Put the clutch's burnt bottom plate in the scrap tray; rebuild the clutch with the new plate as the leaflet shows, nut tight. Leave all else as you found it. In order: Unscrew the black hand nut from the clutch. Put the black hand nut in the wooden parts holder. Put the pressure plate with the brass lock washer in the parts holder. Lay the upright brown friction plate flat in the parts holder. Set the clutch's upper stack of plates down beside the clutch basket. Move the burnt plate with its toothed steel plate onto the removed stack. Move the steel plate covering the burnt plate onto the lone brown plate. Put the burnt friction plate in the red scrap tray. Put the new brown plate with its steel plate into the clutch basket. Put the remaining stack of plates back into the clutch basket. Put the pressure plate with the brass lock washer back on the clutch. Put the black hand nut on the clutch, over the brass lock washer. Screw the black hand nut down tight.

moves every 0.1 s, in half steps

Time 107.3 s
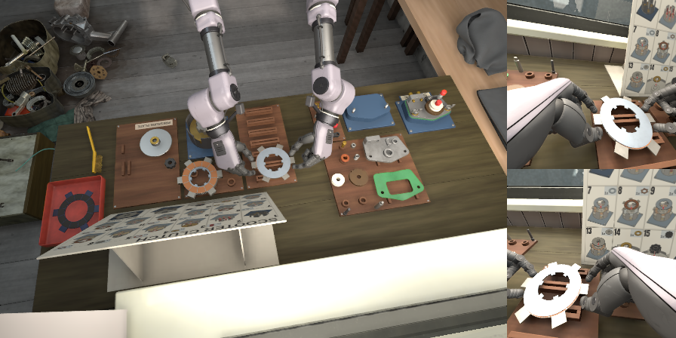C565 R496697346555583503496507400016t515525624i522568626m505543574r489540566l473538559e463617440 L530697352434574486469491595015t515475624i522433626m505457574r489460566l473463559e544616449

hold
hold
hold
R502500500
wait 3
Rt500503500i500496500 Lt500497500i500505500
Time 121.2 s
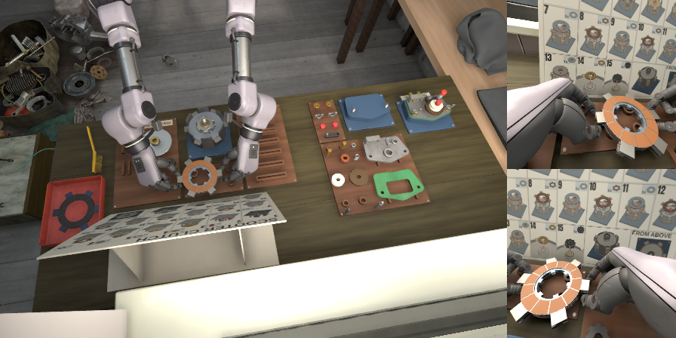C565 R443699335552585505498506400008t515529624i522561626m505544574r489540566l473537560e410616427 L477699340435574485467491594008t515471625i522440626m505457574r489460565l473462559e491615437

Rt502517495i499484494 Lt502482494i499517493
Rm500500497r500500497l500500497 Lm500500497r500500497l500500498
Rm500500497r500500497l500500498 Li498517493m500500497r500500497l500500498
Ri499485494m500500497r500500497l500500498 Lm500500497l500500498
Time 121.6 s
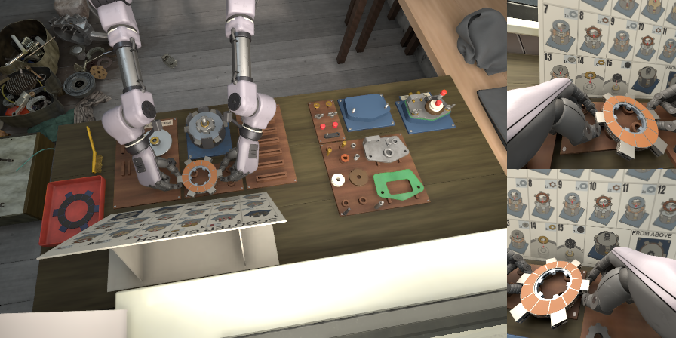C565 R443699335552585505498506400006t515530624i522559625m505544569r489540561l473537556e410616427 L477699340435574485467491594006t514469624i522441625m505457569r489460561l473462555e491615437

Rm500500497r500500497l500500498 Lt503483495m500500497r500500497l500500498
hold
R500492498m500500497r500501497l500501498 L500492500500502502500m500500497r500499497l500499498
R500484498502500500500 L500484500501502504500
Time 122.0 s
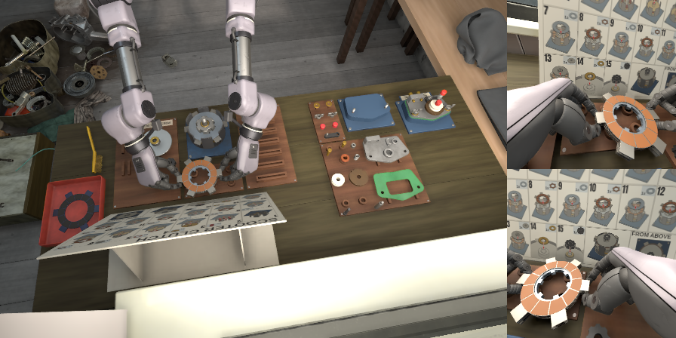C565 R443698335552585505498507400006t514530624i522559625m505544566r488541558l473538553e410616427 L477698340434574485468490594006t514469624i522441625m505457566r488459558l473461553e491615437

R500472500505500497500m500500497r500501498l500501498 L502472500503500507500m500500497r500499498l500499498
R498460500503500494500 L502460500502500510500
R497450504502500490500t503516495m500501498r500501499l500501499 L502452502498500512500
R499444508502500486500 L503446507496500512500m500499499r500498499l500499499
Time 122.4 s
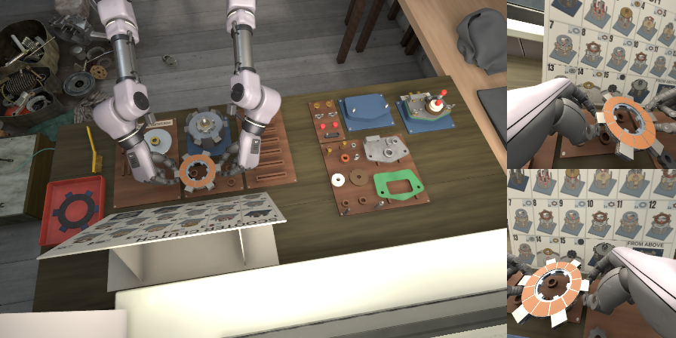C565 R443688335557582506498509400007t514530624i522559625m505544563r488542556l473539552e410617431 L477689341429569485469488594006t514469624i522441625m505457564r488459556l472461552e490616441

R500442516503500482500 L503444517496500514500
R498444524501500480500r500501499l500501499 L504446527496500514500
R500452536503500480500 L504450537498500512500
R501458547505500481500 L505456547500500510500
